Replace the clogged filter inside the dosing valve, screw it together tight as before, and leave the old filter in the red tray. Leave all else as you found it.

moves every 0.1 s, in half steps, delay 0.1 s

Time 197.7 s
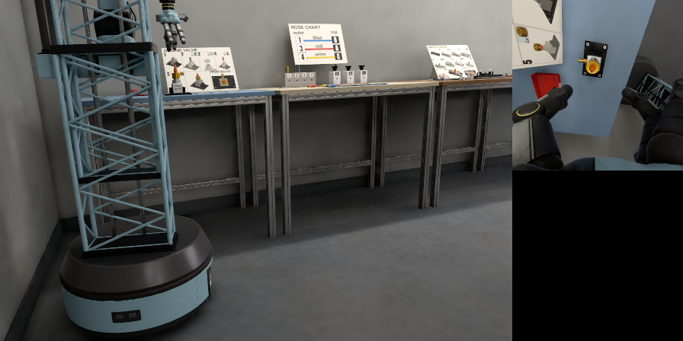C513 R394448756500600501546501411089t500443676i530625657m500555678r470625657e366320660

R497478482
R498488490
R499494496
hold
hold
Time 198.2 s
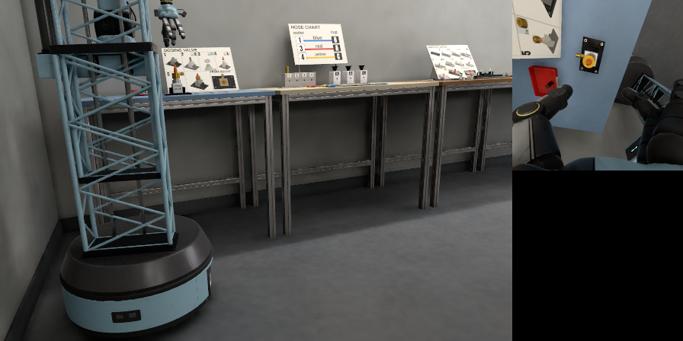C513 R393445754500600500548500412089t500443676i530625657m500555678r470625657e366319656

hold
hold
hold
hold
hold
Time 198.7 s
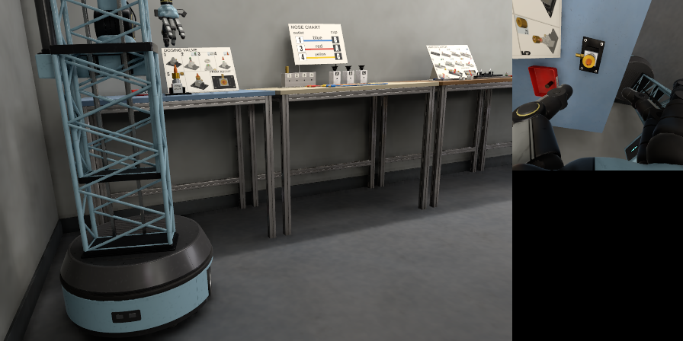C513 R393445754500600500548500412089t500443676i530625657m500555678r470625657e366319656

hold
hold
